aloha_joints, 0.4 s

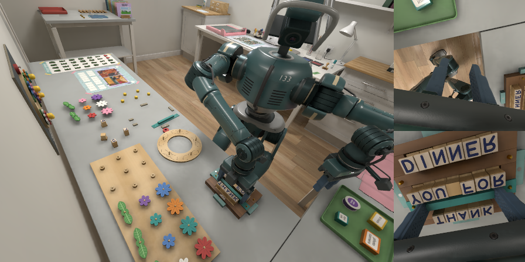R joints 98 -6 -111 68 -73 73 85, 471 88 34, 0 0 -100, 26 97 0, 99. L joints 110 82 -100 128 97 -96 96, 332 331 128, 1 1 -100, 76 -65 0, 34. Torso joints 311. Base. Camera 864 122 598, -66 -35 -66, -57 82 13
[1.913, 1.426, -1.747, 2.240, 1.699, -1.670, 1.681, 0.31, 1.717, -0.107, -1.939, 1.183, -1.277, 1.279, 1.482, 0.90, 0.311, 0.000, 0.000, 0.000]

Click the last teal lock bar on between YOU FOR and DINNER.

[1.913, 1.426, -1.747, 2.240, 1.698, -1.669, 1.681, 0.31, 1.724, -0.106, -1.934, 1.185, -1.273, 1.285, 1.482, 1.00, 0.311, 0.000, 0.000, 0.000]
